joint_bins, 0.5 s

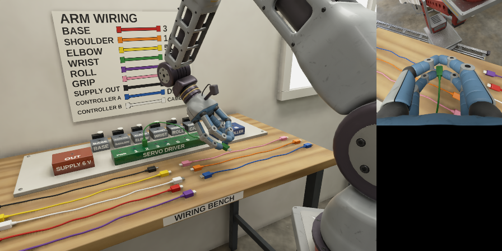R joints 42 40 102 -13 83 -98, 551 -311 96, -64 29 -71, 45 89 -5, 0, tips 18 -5 145, 18 5 145, -18 13 146, -18 -12 146. Torso joints 380. Camera 481 345 376, 24 -91 -34, -97 -24 -4

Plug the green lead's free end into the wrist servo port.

133 94 118 144 104 137 0 128 128 128 128 128 128 128 128 128 128 128 128 128
